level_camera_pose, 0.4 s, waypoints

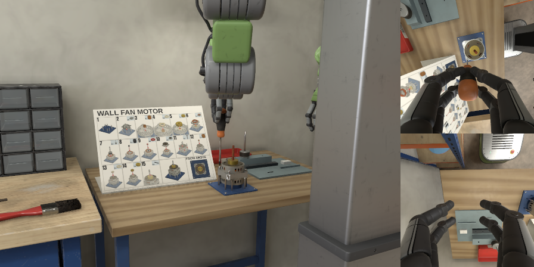R 448 218 1280, 0 100 0, -91 0 -41, 48, tips 19 -32 146, 18 32 147, -18 32 147, -18 -32 147. L 74 181 1223, 0 100 0, 19 0 -98, 7, tips 19 12 146, 18 -11 146, -18 -10 146, -18 12 146. Base. Camera 423, 0 19 98, 100 -1 0
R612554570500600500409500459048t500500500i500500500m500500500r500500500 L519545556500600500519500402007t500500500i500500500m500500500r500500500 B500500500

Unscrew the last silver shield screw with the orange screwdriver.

Ri500500501m500499500 L519545556500600500435500424000t499490496i502517492m502517492r502479490
